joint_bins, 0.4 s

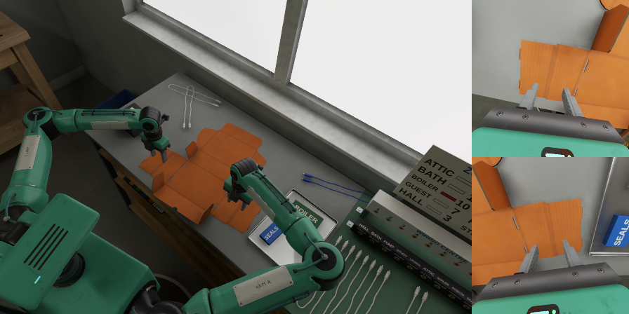R joints 101 45 -103 109 100 -82 67, 540 -193 863, -7 5 -100, -9 -100 -4, 50. L joints 90 43 -89 102 95 -91 55, 573 191 863, -7 -4 -100, -8 -100 5, 50. Torso joints 507. Base. Camera 46 -413 1888, 54 26 -80, 47 -88 4

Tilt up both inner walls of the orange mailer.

132 154 128 138 118 131 113 116 131 151 128 133 123 137 109 116 124 128 128 128
